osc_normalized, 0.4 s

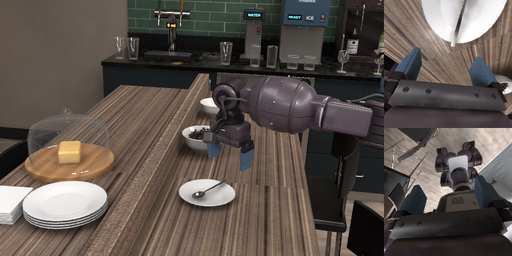R 384 59 191, 0 0 -100, 0 -100 0, 94. L 405 756 92, 1 -7 -100, 98 18 0, 94. Camera -397 1472 552, 76 -56 -34, -59 -81 2

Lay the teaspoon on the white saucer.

[0.000, 0.000, 0.000, 0.000, 0.000, 0.000, -1.00, -0.075, -0.091, 0.247, 0.005, 0.014, -0.001, -1.00]
